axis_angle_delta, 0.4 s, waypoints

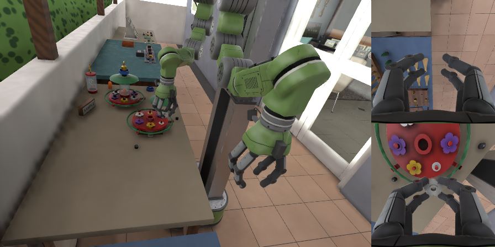R 276 135 126, 0 1 -100, -87 -48 -1, 17, tips 19 -15 146, 18 17 146, -18 17 146, -18 -16 146. L 133 654 269, 0 0 -100, -100 3 0, 36, tips 18 26 146, 18 -26 146, -18 -26 146, -18 26 146. Base. Camera 390 944 611, -22 -81 -54, -97 18 13

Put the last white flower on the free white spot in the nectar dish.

right position: 0.7 -3.1 0.0; rotation: -0.09 0.02 1.00 6.6; gripper: 0.3; thumb: -0.1 1.2 -0.5; index: 0.0 -1.9 -0.8; middle: 0.0 -1.9 -0.7; ring: 0.0 1.8 -0.8
left position: 0.0 0.0 0.0; rotation: 0.71 0.70 -0.04 0.3; gripper: 3.5; thumb: 0.0 0.0 0.0; index: 0.0 0.0 0.0; middle: 0.0 0.0 0.0; ring: 0.0 0.0 0.0
base: -0.1 0.0 0.0
